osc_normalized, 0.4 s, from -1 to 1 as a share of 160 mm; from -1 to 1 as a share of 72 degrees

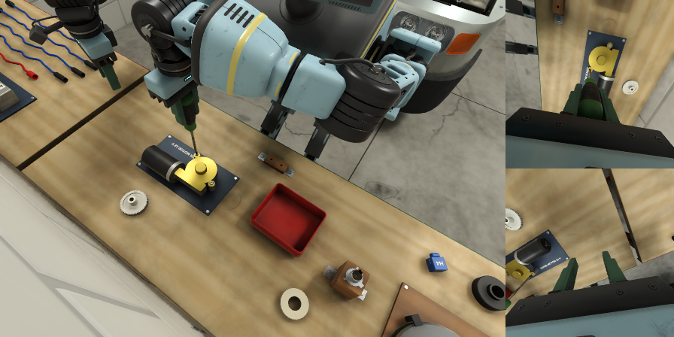R 471 -313 1025, 0 -1 -100, -26 -96 1, 46. L 460 -69 1049, 0 -1 -100, 100 -4 0, 29. Base. Camera 727 269 1494, -45 -28 -85, -57 82 3

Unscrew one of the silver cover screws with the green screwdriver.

[0.000, 0.000, 0.000, 0.000, 0.000, 0.000, 0.16, 0.007, 0.001, 0.001, -0.002, 0.010, 0.706, 0.99, 0.000, 0.000, 0.000]
